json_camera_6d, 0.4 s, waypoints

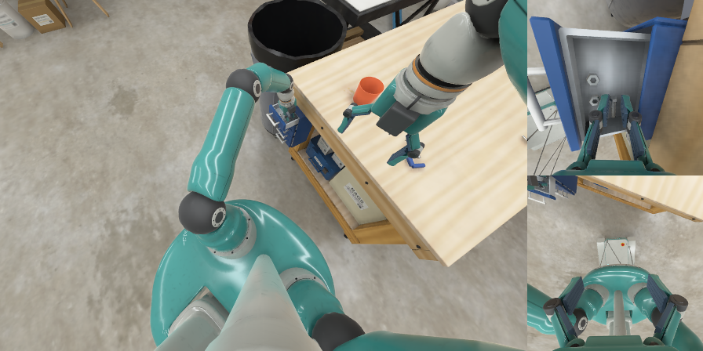R 201 -61 344, 0 36 93, 75 62 -24, 96. L 134 -307 911, 23 24 94, 85 -52 -8, 19. Camera 1479, 0 -36 -93
{"right": {"position": [0.201, -0.061, 0.344], "rotation": [0.662, -0.699, 0.272, 0.750, 0.617, -0.240], "gripper": 0.096}, "left": {"position": [0.134, -0.307, 0.911], "rotation": [-0.472, -0.822, 0.319, 0.851, -0.519, -0.076], "gripper": 0.019}}

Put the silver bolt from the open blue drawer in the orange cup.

{"right": {"position": [0.201, -0.061, 0.344], "rotation": [0.662, -0.699, 0.272, 0.750, 0.617, -0.240], "gripper": 0.096}, "left": {"position": [0.134, -0.307, 0.911], "rotation": [-0.472, -0.822, 0.318, 0.851, -0.519, -0.078], "gripper": 0.000}}
